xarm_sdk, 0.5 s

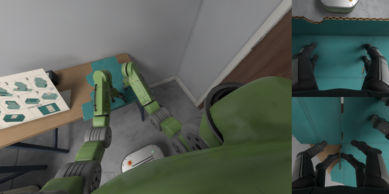R 601 -120 54, 36 0 -93, -2 100 0, 60, tips 18 -41 147, 18 35 147, -18 6 143, -18 -8 144. L 519 28 17, -9 0 -100, -2 100 0, 123, tips 19 70 147, 18 -70 146, -18 -71 146, -18 71 146. Base. Camera 91 -28 686, 48 -22 -85, -41 -91 0
right.set_servo_cartesian([600.8, -120.0, 53.7, -179.8, 21.0, -178.8])
right.set_gripper_position(407)
right.move_thumb(18.4, -41.1, 146.8)
right.move_index(18.4, 35.3, 146.9)
right.move_middle(-18.4, 6.1, 143.4)
right.move_ring(-18.4, -7.9, 144.3)
left.set_servo_cartesian([518.9, 28.5, 16.7, 179.9, -5.2, -179.0])
left.set_gripper_position(831)
left.move_thumb(18.6, 69.6, 147.0)
left.move_index(18.4, -69.7, 146.5)
left.move_middle(-18.4, -71.3, 145.9)
left.move_ring(-18.4, 71.2, 146.2)
base.move(0.0, 0.0, 0.0)

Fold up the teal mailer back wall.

right.set_servo_cartesian([568.1, -120.2, 31.3, -180.0, 24.7, -178.8])
right.move_thumb(18.4, -41.4, 146.6)
right.move_index(18.4, 35.4, 146.9)
right.move_middle(-18.4, -4.9, 138.3)
right.move_ring(-18.4, 5.0, 138.7)
left.set_servo_cartesian([516.6, 29.7, 2.6, 180.0, -7.0, -179.5])
left.move_thumb(17.9, 69.0, 146.8)
left.move_index(18.4, -69.5, 146.3)
left.move_middle(-18.4, -48.2, 151.4)
left.move_ring(-18.4, 37.7, 151.2)
base.move(0.0, -0.1, 0.0)
